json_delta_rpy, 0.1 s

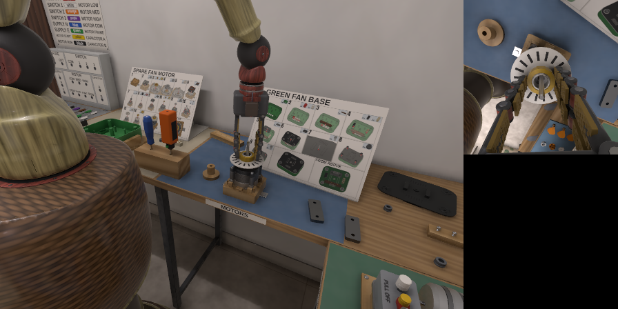R 382 -327 142, 0 0 -100, 35 -94 0, 43. Base. Camera -242 -489 484, 83 28 -48, 33 -94 3

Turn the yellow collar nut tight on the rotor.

{"arm": {"grip": 0.44}}
